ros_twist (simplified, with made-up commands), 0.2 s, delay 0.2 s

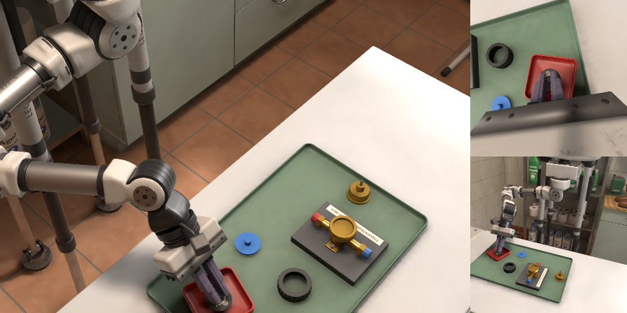R 697 -188 36, 60 1 -80, 2 -100 0, 10. Camera 1067 -566 1010, -43 48 -76, 74 67 1

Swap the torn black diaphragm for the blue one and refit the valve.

twist: {linear: {x: 0.000, y: 0.000, z: 0.000}, angular: {x: 0.00, y: 0.00, z: 0.00}}
gripper: {position: 0.026}
